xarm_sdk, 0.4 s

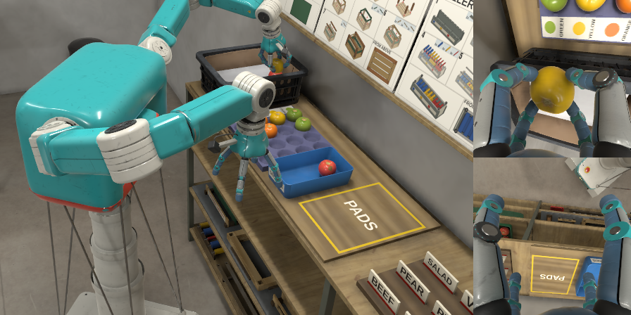R 449 -178 285, 0 0 -100, 0 100 0, 126, tips 0 -73 123, 72 0 123, 0 72 123, -72 0 123. L 371 591 207, 14 27 -95, -11 -95 -29, 47, tips 0 29 123, 30 0 123, 0 -31 123, -31 0 122. Base. Camera 640 -1132 1011, -18 80 -57, 97 25 4
right.set_servo_cartesian([449.2, -177.7, 284.9, 180.0, -0.1, -180.0])
right.set_gripper_position(850)
right.move_thumb(0.0, -72.6, 123.2)
right.move_index(72.4, 0.0, 123.3)
right.move_middle(0.0, 72.4, 123.3)
right.move_ring(-72.4, 0.0, 123.3)
left.set_servo_cartesian([371.4, 590.6, 207.1, -163.3, -6.1, -8.4])
left.set_gripper_position(317)
left.move_thumb(0.0, 29.4, 122.9)
left.move_index(30.1, 0.0, 122.7)
left.move_middle(0.0, -31.1, 122.6)
left.move_ring(-31.0, 0.0, 122.5)
base.move(0.0, 0.0, 0.0)

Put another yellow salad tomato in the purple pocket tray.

right.set_servo_cartesian([449.3, -177.8, 284.6, 180.0, -0.1, -180.0])
right.move_middle(0.0, 72.3, 123.3)
left.set_servo_cartesian([412.4, 497.8, 197.4, -164.5, -6.1, -8.3])
left.set_gripper_position(217)
left.move_thumb(0.0, 19.4, 119.4)
left.move_index(17.7, 0.0, 118.7)
left.move_middle(0.0, -17.5, 118.3)
left.move_ring(-17.9, 0.0, 118.4)
